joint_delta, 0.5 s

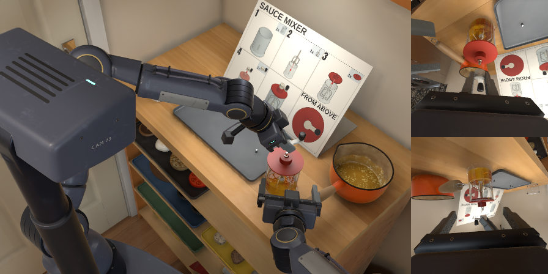R joints 77 37 81 144 16 -32 -72, 446 -168 152, 85 36 -38, -39 92 0, 110. L joints -9 44 38 87 -54 39 19, 540 -115 188, 42 -45 -79, 74 67 0, 23. Torso joints 527. Base. Camera -186 -328 1065, 55 34 -76, 53 -85 0

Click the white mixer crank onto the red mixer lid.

R499501499500499499500500 L509512511506482495505477 B500500500
